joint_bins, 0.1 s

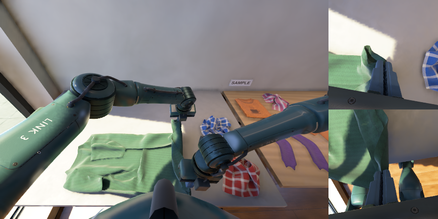R joints 91 36 -116 136 -110 64 103, 267 -85 937, 0 14 -99, 0 -99 -14, 2. L joints 90 -9 -115 57 82 -60 -106, 571 -81 936, 37 -1 -93, 1 -100 1, 3. Torso joints 468. Base. Head 0 41. Camera 113 2 1404, 75 0 -66, 0 -100 0

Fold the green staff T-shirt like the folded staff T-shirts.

128 127 128 128 128 128 129 1 128 129 128 129 128 128 128 0 128 128 119 128 128 128
